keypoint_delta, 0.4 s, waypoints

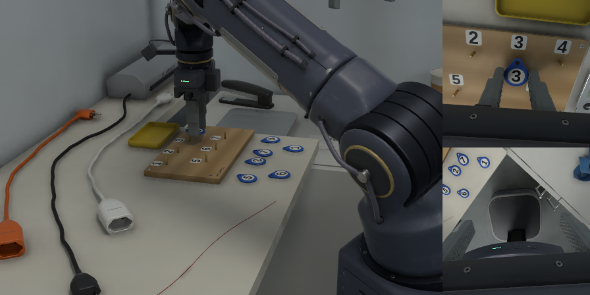R 239 199 1146, 0 100 0, 88 0 47, 110. L -57 443 1184, 0 100 0, 28 0 96, 31. Camera 487, -1 38 92, 100 2 0

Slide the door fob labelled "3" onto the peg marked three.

R500500500500500500500500500 L499506501499501490504501507
